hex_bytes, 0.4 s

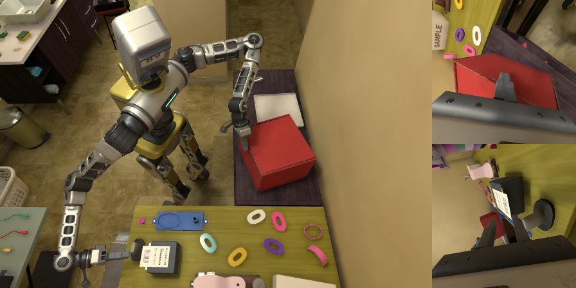R -410 999 116, 91 40 14, -40 92 -1, 36. L 84 924 551, 18 88 -43, -26 47 85, 0. Base. Camera 1113, -5 85 53, 100 5 0

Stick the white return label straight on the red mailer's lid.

80C84A80A7F9816827AD58217DE608800800800FFF800800800
